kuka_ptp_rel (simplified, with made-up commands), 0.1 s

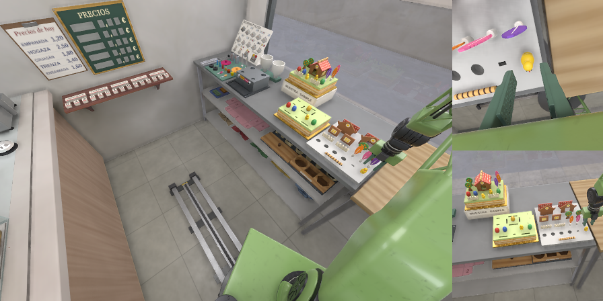R joints 15 42 117 0 22 12, 739 -186 58, 0 0 -100, -46 -89 0, 36. Torso joints 664. Camera 6 230 760, 54 29 -79, 47 -88 0

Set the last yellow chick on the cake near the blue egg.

PTP_REL {A1 0.00, A2 0.57, A3 0.07, A4 0.00, A5 -0.63, A6 0.00}
